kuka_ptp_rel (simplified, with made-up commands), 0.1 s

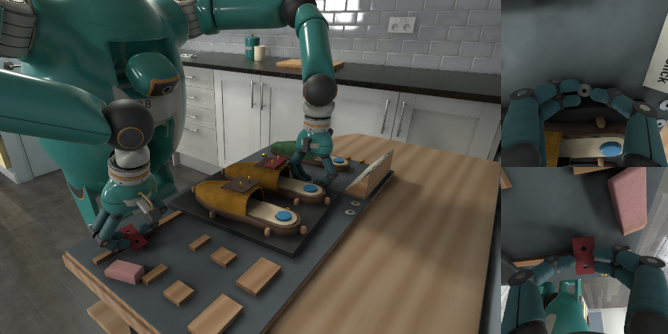R joints 76 69 -85 116 -86 74 -23, 331 -235 830, -26 3 -97, -13 -99 0, 22, tips 0 -20 129, 12 19 130, -12 19 130. L joints 97 47 -108 88 -81 56 51, 492 167 811, -1 -1 -100, 100 -10 -1, 12, tips 0 16 129, 12 -14 131, -12 -12 130. Torso joints 477. Base. Camera 778 -489 1192, -53 73 -43, 81 58 0

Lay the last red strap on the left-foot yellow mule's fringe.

R: GRIP(18.1)
L: GRIP(0.0)
L: SET_thumb({thumb_x 0.0, thumb_y -1.4, thumb_z 0.2})
L: SET_index({index_x 0.0, index_y 1.3, index_z 0.3})
L: SET_middle({middle_x 0.0, middle_y 1.1, middle_z -0.8})
